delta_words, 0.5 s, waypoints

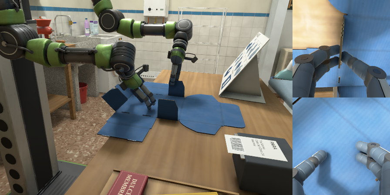R 6 323 769, 50 84 22, 53 -9 -85, 50, tips 0 -34 145, 12 32 147, -12 33 147. L 125 282 897, -11 99 -6, -27 -9 -96, 0, tips 0 6 145, 12 -9 146, -12 -8 147. Base. Camera 1206, 1 37 93, 100 -3 0

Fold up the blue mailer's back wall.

R left 1 down 12 tipnear 1 open 4t500498501i500501499m500503500 L left 11 up 5 away 3 tipaway 1 cw 1 tipleft 2t500477486i500519491m500519490 B500500500
